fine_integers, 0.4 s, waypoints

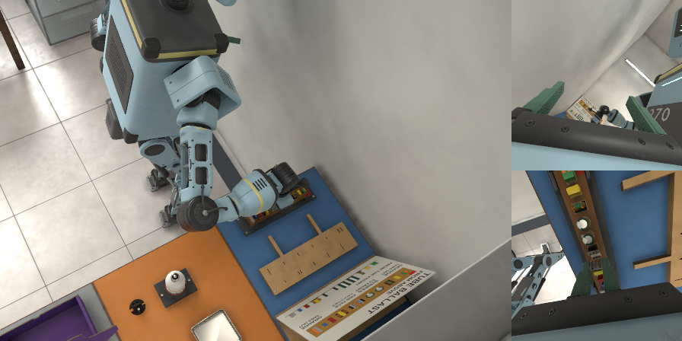R 214 -503 873, 1 0 -100, 11 -99 0, 19. L 253 94 1030, 45 -75 49, -83 -14 54, 110. Base. Camera -294 -1039 2464, 28 37 -88, 92 -38 13
21409,-50298,87307,31337,1678,79,1875,25326,9360,103010,11322,-2053,12940,11000,0,0,0

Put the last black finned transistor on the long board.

21387,-50136,86545,31273,2635,81,15,25321,9344,103038,11321,-2054,12940,11000,-8,0,4
